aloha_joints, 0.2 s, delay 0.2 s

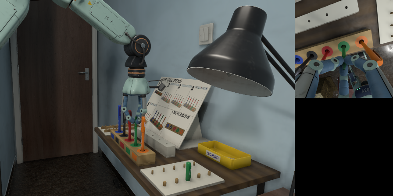R joints 9 15 98 3 56 138, 467 -70 130, 2 1 -100, -86 -52 -2, 4, tips 0 -9 146, 8 5 146, -9 5 146. Torso joints 155. Base. Camera 31 -698 309, 60 79 -13, 79 -61 2
[0.158, 0.256, 1.707, 0.055, 0.970, 2.412, 0.03, 0.000, -0.009, 0.146, 0.008, 0.005, 0.146, -0.009, 0.005, 0.146, 0.155, 0.000, 0.000, 0.000]

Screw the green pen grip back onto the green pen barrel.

[0.158, 0.257, 1.706, 0.052, 0.972, 2.857, 0.00, -0.001, 0.000, 0.141, -0.002, 0.001, 0.140, 0.005, -0.004, 0.136, 0.155, 0.000, 0.000, 0.000]
